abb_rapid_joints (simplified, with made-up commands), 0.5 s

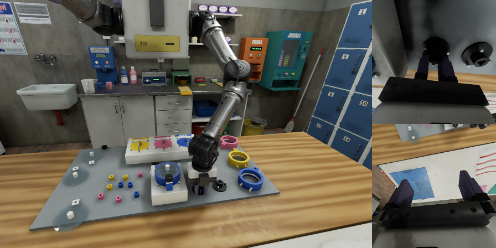R joints 109 26 -96 75 106 -96 49, 604 -144 577, 0 0 -100, 0 100 0, 94. L joints 58 13 -103 53 74 -57 44, 551 111 31, 0 0 -100, 7 100 0, 21. Torso joints 575. Base. Camera 1000 -37 504, -89 18 -42, 19 98 2
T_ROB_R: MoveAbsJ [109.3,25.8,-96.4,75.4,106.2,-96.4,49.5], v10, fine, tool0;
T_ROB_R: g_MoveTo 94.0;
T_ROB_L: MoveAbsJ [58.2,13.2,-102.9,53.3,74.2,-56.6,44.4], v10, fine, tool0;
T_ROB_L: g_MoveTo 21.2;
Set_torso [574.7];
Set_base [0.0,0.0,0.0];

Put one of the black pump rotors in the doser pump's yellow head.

T_ROB_R: MoveAbsJ [109.3,25.8,-96.3,75.3,106.3,-96.5,49.4], v10, fine, tool0;
T_ROB_L: MoveAbsJ [63.3,17.2,-104.4,64.4,74.3,-60.0,50.6], v100, fine, tool0;
T_ROB_L: g_MoveTo 0.0;
Set_torso [573.7];
Set_base [0.0,0.1,0.0];
